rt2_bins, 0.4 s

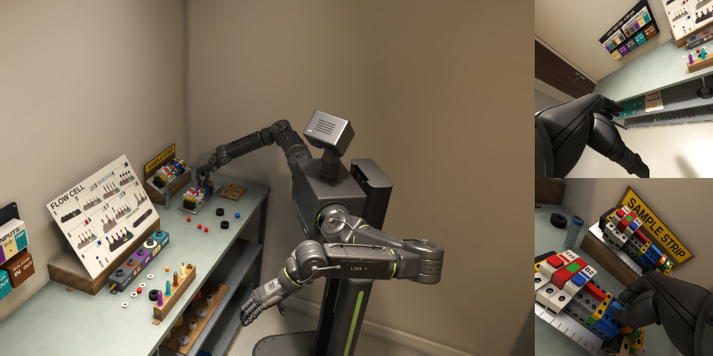R 409 -639 76, 1 0 -100, 83 -55 1, 3, tips 12 32 104, 19 47 105, 5 48 105, -9 36 47, -18 35 43. L 362 465 351, 0 0 -100, -100 0 0, 81, tips 13 10 103, 18 -89 104, 3 -90 105, -11 -90 102, -24 -88 86. Base. Camera 590 1232 1193, -22 -84 -49, -97 21 8

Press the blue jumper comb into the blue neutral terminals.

0 128 128 124 128 128 128 255 129 131 126 128 126 127 128 126 127 128 128 128 128 128 128 128 128 128 128 128 128 0 128 128 128 128 128 128 128 128 128 128 128 128 128 128 128 128 128 128
